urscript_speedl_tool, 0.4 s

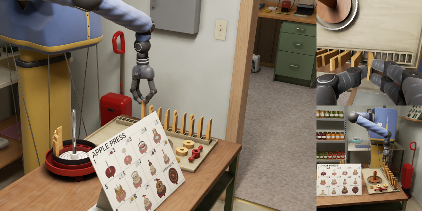R -32 791 2028, 7 100 -2, -90 7 43, 3, tips 0 -13 176, 15 14 178, -15 12 178. Camera 948, 2 37 93, 100 -5 0

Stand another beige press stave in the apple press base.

speedl(in_tool([0.170, 0.012, -0.098, 0.00, -0.02, 0.88]), a=5)
rq_move(255)
set_thumb([0.000, 0.000, 0.000])
set_index([0.000, 0.000, 0.000])
set_middle([0.000, 0.000, 0.000])
